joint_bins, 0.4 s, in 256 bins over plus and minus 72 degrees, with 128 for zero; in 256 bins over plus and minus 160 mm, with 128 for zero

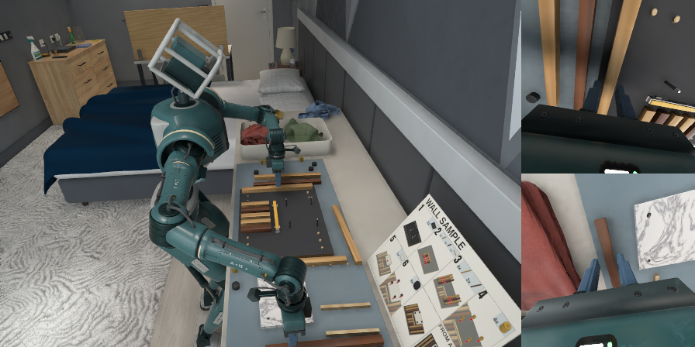R joints 68 93 -82 74 95 -77 -21, 322 -659 83, 0 0 -100, -2 100 0, 32. L joints 68 24 -82 115 -109 97 87, 352 37 72, 1 0 -100, -2 -100 0, 27. Torso joints 378. Base. Camera 264 -1155 858, 1 85 -53, 100 -5 -5

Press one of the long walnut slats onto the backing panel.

128 102 132 97 123 126 123 74 135 140 135 109 136 126 96 75 128 128 128 128
